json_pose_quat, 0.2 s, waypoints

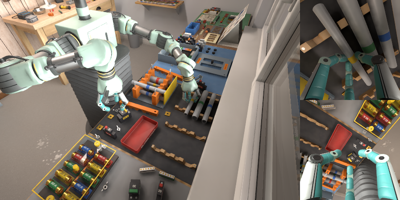R 449 -337 1010, 0 0 -100, -100 0 0, 50, tips 0 -33 147, 28 16 147, -29 17 147. L 675 63 784, 26 0 -97, 97 0 26, 17, tips 0 22 147, 10 -10 143, -10 -10 143. Base. Camera 812 -667 1492, -36 61 -70, 88 48 -4
{"right": {"position": [0.449, -0.337, 1.010], "rotation": [0.001, -0.707, 0.708, -0.001], "gripper": 0.050, "thumb": [0.000, -0.033, 0.147], "index": [0.028, 0.016, 0.147], "middle": [-0.029, 0.017, 0.147]}, "left": {"position": [0.675, 0.063, 0.784], "rotation": [0.090, 0.701, 0.701, 0.092], "gripper": 0.017, "thumb": [0.000, 0.022, 0.147], "index": [0.010, -0.010, 0.143], "middle": [-0.010, -0.010, 0.143]}, "base": [0.000, 0.000, 0.000]}

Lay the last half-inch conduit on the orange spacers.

{"left": {"position": [0.666, 0.063, 0.837], "rotation": [0.090, 0.690, 0.712, 0.090], "gripper": 0.002, "thumb": [0.000, 0.009, 0.141], "index": [0.005, -0.003, 0.140], "middle": [-0.005, -0.003, 0.139]}}
